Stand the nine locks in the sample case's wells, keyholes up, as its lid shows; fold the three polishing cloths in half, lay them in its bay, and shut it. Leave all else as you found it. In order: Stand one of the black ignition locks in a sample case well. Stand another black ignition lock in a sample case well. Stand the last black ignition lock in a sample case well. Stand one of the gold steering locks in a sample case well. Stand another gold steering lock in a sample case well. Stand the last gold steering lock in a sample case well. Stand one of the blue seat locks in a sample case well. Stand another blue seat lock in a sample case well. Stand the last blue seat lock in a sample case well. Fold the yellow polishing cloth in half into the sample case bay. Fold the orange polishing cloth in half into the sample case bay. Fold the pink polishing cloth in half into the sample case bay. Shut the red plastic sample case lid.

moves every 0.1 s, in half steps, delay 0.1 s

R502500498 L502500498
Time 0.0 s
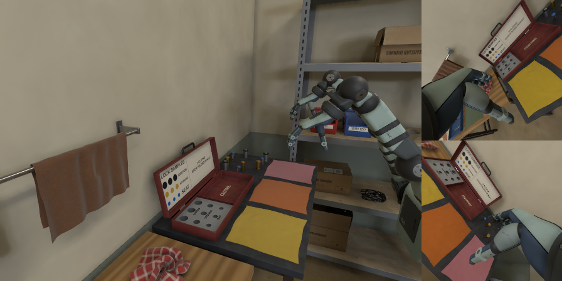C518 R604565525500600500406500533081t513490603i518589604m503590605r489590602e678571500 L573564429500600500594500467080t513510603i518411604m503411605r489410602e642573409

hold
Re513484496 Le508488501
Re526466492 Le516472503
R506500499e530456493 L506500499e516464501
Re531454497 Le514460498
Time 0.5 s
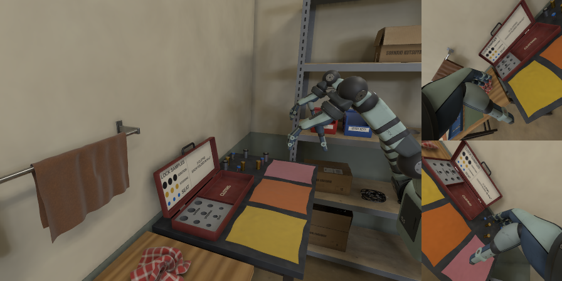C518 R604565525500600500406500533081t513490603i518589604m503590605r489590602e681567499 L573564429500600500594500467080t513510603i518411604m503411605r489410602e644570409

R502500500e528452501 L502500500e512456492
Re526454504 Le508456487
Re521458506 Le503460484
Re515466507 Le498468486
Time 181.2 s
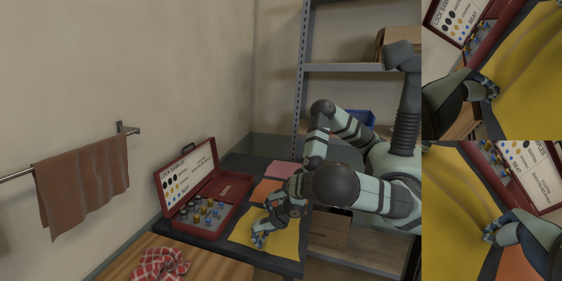C518 R562652471500600500410500543005t512531605i519540605m504557604r489544602e610549490 L541651428500600500591500457000t513457603i518453606m503459605r490462601e562562363

Ri497486493
Rt505523490m499497499r500499500 Li497513495
hold
hold
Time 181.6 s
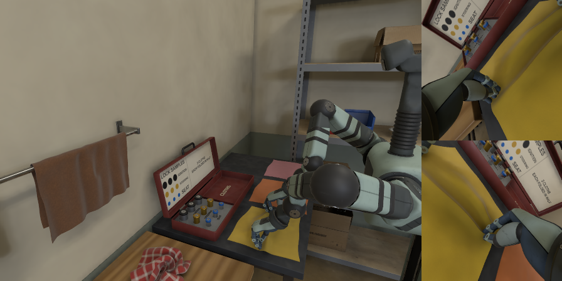C518 R562652471500600500410500543002t510534604i518541605m504556604r489544602e609550490 L541651427500600500591500458000t513457603i520455606m504459605r490462602e562562362

Rt505521491 Li496513494
hold
hold
Lt503481491
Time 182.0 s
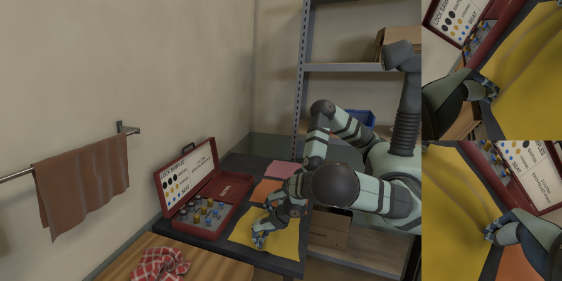C518 R562652471500600500410500543000t509535604i518541605m503556604r489543602e609550490 L541651428500600501590500457000t512457604i517454606m504459605r490462602e562562363

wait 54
L500494498t503482492i501514495m500504498r500499500
L500486498t501500500i502500500m499491502r498486503
L504484501t500529503i501478501m499474503r497470503
L506484501t500542502i501467500m499464502r498461500
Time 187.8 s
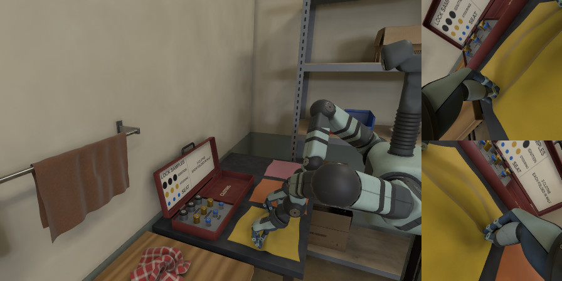C518 R562652471500600500410500543000t509535604i518541605m503556604r489543602e609550490 L541650427500600500590500457000t512457604i519453606m503459605r489459603e563562362

Li500471499m500466499r501470498
L504496501t500527497i499482497
Li499493498r502492498
L502498500t500507499
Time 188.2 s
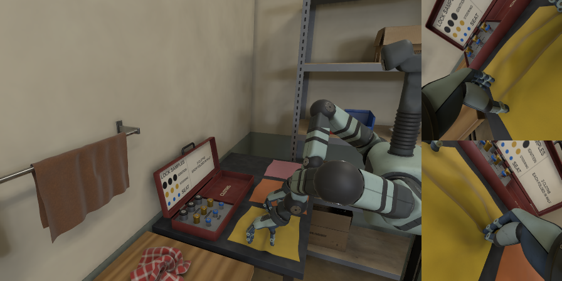C518 R562652471500600500410500543000t509535604i518541605m503556604r489543602e609550490 L542648427500600500590500457062t513496606i519422606m503421606r488421604e564560362

Lr501498499
hold
hold
hold
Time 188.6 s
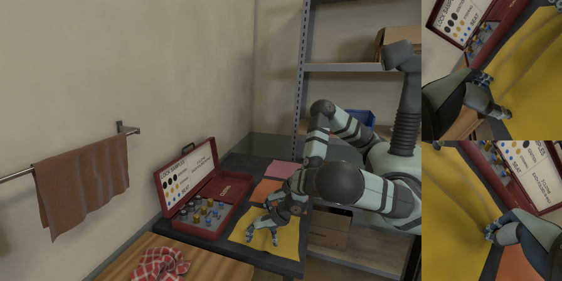C518 R562652471500600500410500543000t509535604i518541605m503556604r489543602e609550490 L542648427500600500590500457072t512503605i518419605m503418606r490418602e564560362

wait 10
L502502500
L502504500
L502508502
L502510502
L502510500
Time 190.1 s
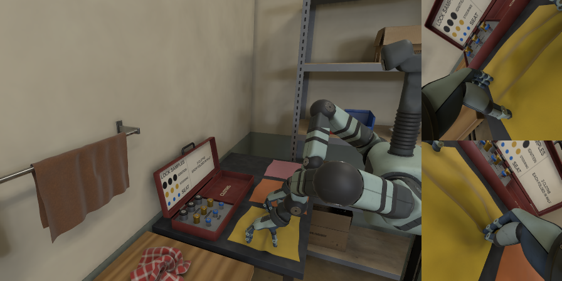C518 R562652471500600500410500543000t509535604i518541605m503556604r489543602e609550490 L542649427500600500591500457072t512503605i518419605m503418606r490418602e563561362

L502508500
L502506500
L502504500
hold
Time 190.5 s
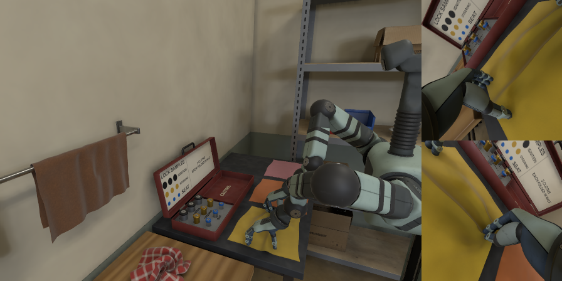C518 R562652471500600500410500543000t509535604i518541605m503556604r489543602e609550490 L542651427500600500590500457072t512503605i518419605m503419605r490418602e562562362

L504502501
Lm501500500
hold
Li500502500m501502500r500501500
Lt500497499i500506500m500505500r500505500
Lt500493499i500509500m500509500r500508500
Lt500490500i500511500m500512500r500511500
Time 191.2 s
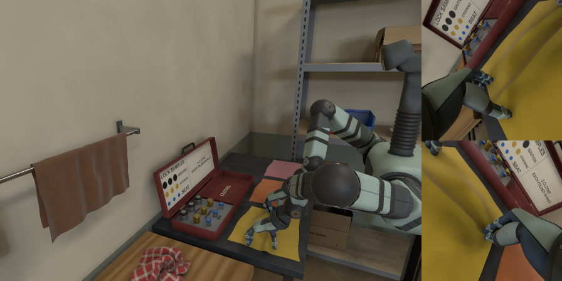C518 R562652471500600500410500543000t509535604i518541605m503556604r489543602e609550490 L542651427499600500591501458069t512502605i518422605m503419605r490421602e562562362

Lt500489500i500511500m500513500r500511500
L504502501t500494500i500505500m500512500r500505500
Lt500496500i500504500m500505500r500505500
Lt500496500m500505500
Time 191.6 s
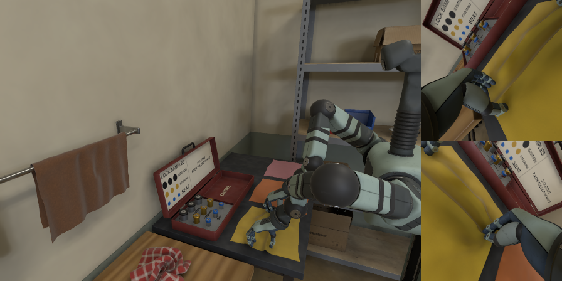C518 R562652471500600500410500543000t509535604i518541605m503556604r489543602e609550490 L541651427499600501590501457048t513492604i518433605m503429605r490431602e562562362

Lt500496500m500505500
Lt500497500m500501500r500503500
Lt500493500i500504500m500503500r500504500
Lt501492499i500506499m500504499r500504500
Lr500503500
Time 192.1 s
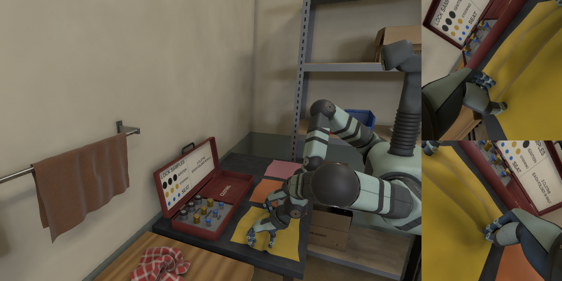C518 R562652471500600500410500543000t509535604i518541605m503556604r489543602e609550490 L541651427499600501590501457044t513489605i518434605m503429605r490435602e562562362

Lt500493499i500505500m500506500r500503500
Lt500496500r500503500
Lt500499500r500503500
Lm500505500r500503500
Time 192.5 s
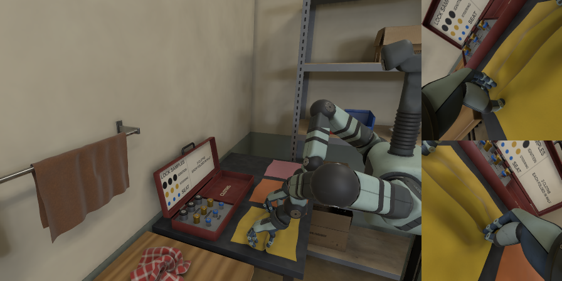C518 R562652471500600500410500543000t509535604i518541605m503556604r489543602e609550490 L541651427499600500590501457032t513481604i518440605m503432605r490439602e562562362

Lr500503500
Lt500498500i500502500m500506500
Lt500495499i500504499
Lt500494499m500506499r500501500
Li500504499m500506499r500502500
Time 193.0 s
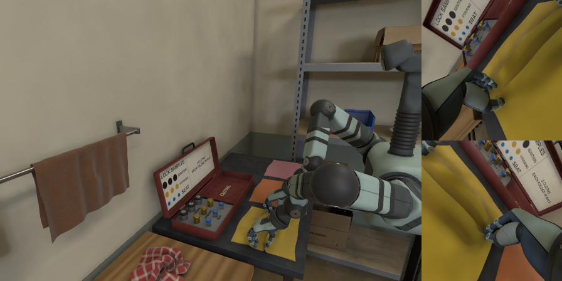C518 R562652471500600500410500543000t509535604i518541605m503556604r489543602e609550490 L541651428499600501590501457028t513479603i518443605m503434605r490443602e562562362

Lt500497500m500506499
Lt500497500i500502500r500502500
Li500502500m500505500
Lt500498500r500502500
Lt500498500i500502500m500505500
Lt500498500i500502500m501506500r500502500
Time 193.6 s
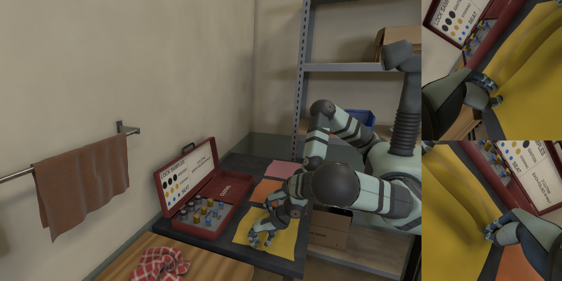C518 R562652471500600500410500543000t509535604i518541605m503556604r489543602e609550490 L541651427499600501590501457018t513474603i518448604m503438605r490446602e562562362

Lt500495499i500503500m501507499r500502500
Lt501488496i500507498m501509498r500502500
Lt501485495i499509497m500509498r500502500
Li499508497m500507498r500503500
Li500505498m500505499
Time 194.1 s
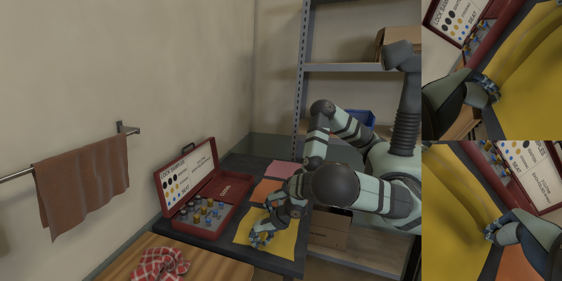C518 R562652471500600500410500543000t509535604i518541605m503556604r489543602e609550490 L542652427500600500590500457002t514464601i517454603m504445604r490449602e562562362

Lt501494498i500506499m500504500r500503500
Lt501494498m500503500
Lt501493497i499507498m500504499r500503500
Lt501492497i499508497m500504499r500503500
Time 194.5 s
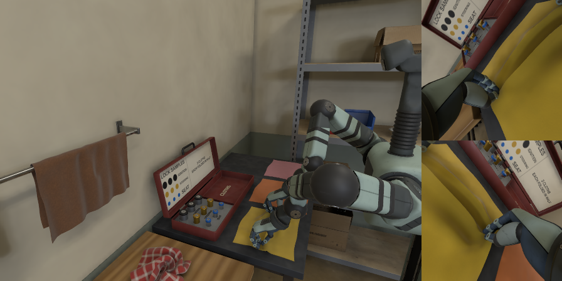C518 R562652471500600500410500543000t509535604i518541605m503556604r489543602e609550490 L542652427500600500590500457000t513462600i517455604m504450604r490452602e562562363

Lm500504499
Lt502492497i500509497r500502500
Lt502491497m500502500r500502500
Li500510497
Lt502491496m500502500r500502500
L502496502t502490496i499511496m500503500
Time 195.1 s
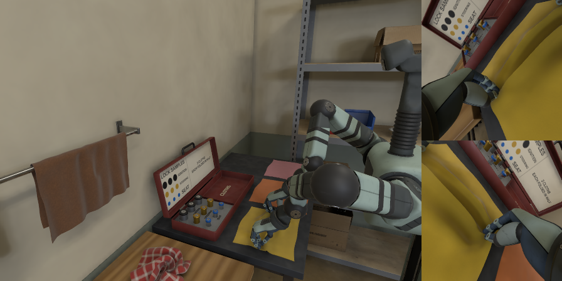C518 R562652471500600500410500543000t509535604i518541605m503556604r489543602e609550490 L542652427500600500590500457000t512461601i517455604m504454603r490456602e562562362

L502494502r500502500
L502488500t503489495m500503499
L504482501i500512495m500503499r500502500
L502480502t503488495
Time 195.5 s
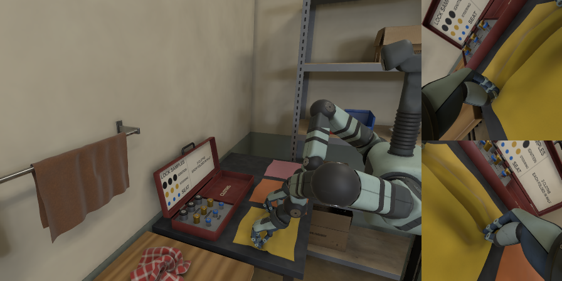C518 R562652471500600500410500543000t509535604i518541605m503556604r489543602e609550490 L542650427500600500590500457000t512461601i516456605m504455604r490458602e563562362

L502480502t501505503i502502500m500501501r500503500
L502486500t501503503i502503500m500502501r500499500
L502490500i501503500m500503501
Lt501496499i500505498m500501500
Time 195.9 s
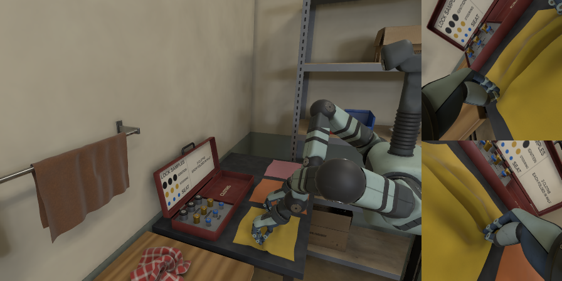C518 R562652471500600500410500543000t509535604i518541605m503556604r489543602e609550490 L542647427500600500590500457000t512464603i518456606m503456605r490460602e564559361

Lt501497499i499504499
Lt501496499
Lt501497499i499504499m500501500
R502498500
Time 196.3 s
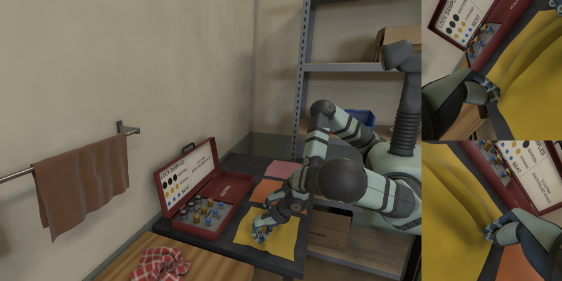C518 R562652471500600500410500543000t509535604i518541605m503556604r489543602e609550490 L542646427500600500590500457000t512464604i518456606m503456605r490458602e565559361

hold
hold
hold
hold
L506498499502500502500
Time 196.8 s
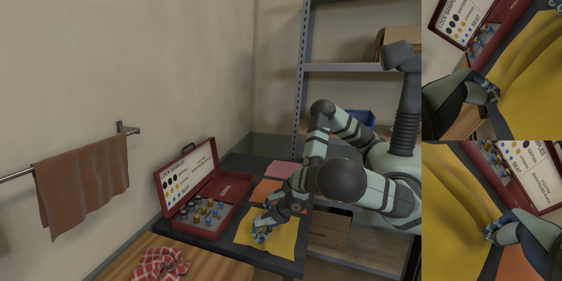C518 R562652471500600500410500543000t509536603i518541605m503556604r489543602e610549490 L542646427500600500590500457000t512464604i517457606m503457605r490458602e565559361

L508498499501500506500t501503501i500498501m500495501r499494501
L506498499501500504500t500518502i501482502m500486501r499481502
Lt501528501i501472500m500471500r500472500
Lt500529500i500471499m500476500r500472499
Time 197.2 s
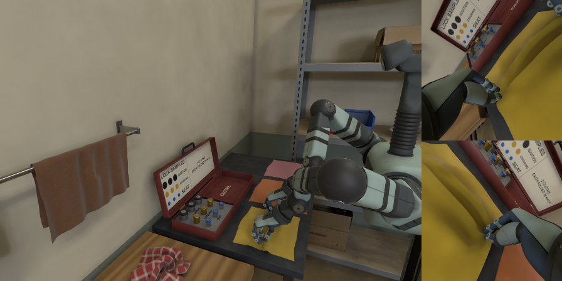C518 R562652471500600500410500543000t509536603i518541605m503556604r489543602e610549490 L543646427498600501590503457010t512472606i518450607m503449606r489447604e565559361

hold
Li500490498m500491499
Lt500504499i500496499
hold
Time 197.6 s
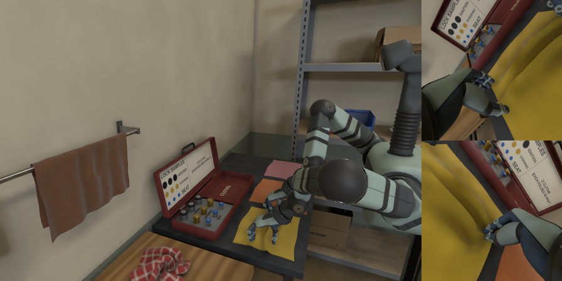C518 R562652471500600500410500543000t509536603i518541605m503556604r489543602e610549490 L542646427498600501590503457057t512496605i518425606m503427606r489424603e565559361

hold
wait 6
L502502502
L502506502
L504510501
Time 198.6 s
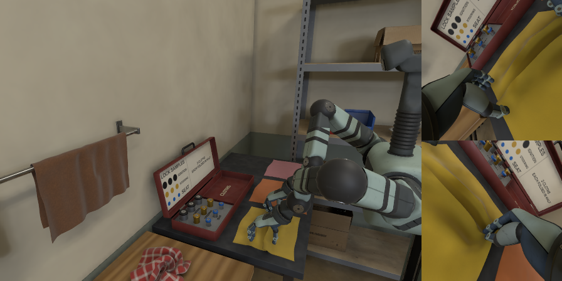C518 R562652471500600500410500543000t509536603i518541605m503556604r489543602e610549490 L542646427498600501590503457060t512497604i518424605m503425605r489424602e564559361

L504514501
L502516500
L502514500
L502512500
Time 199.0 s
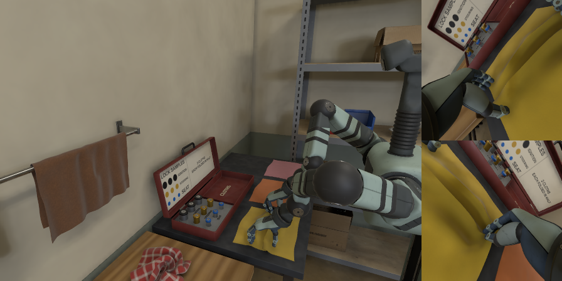C518 R562652471500600500410500543000t509536603i518541605m503556604r489543602e610549490 L542650427498600501590503457060t512497604i518424605m503425605r489424602e563561362

L502508500
L504506501
L504504501
hold
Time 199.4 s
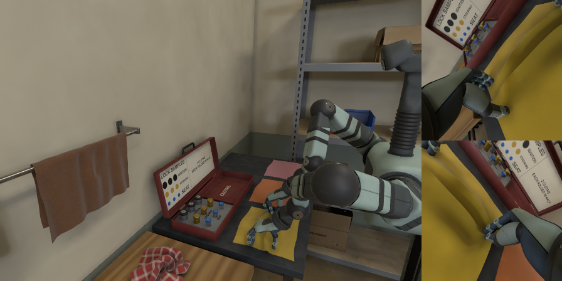C518 R562652471500600500410500543000t509536603i518541605m503556604r489543602e610549490 L542651427498600501590503457060t512497604i518424605m503425605r489424602e562562362

hold
Lt501497500i500502500m500502500r500501500
Lt501494500i500505500m500505500r500504500
Li500505500
Lt501493500i500505500m500505500r500504500
Li500505500m500505500r500505500
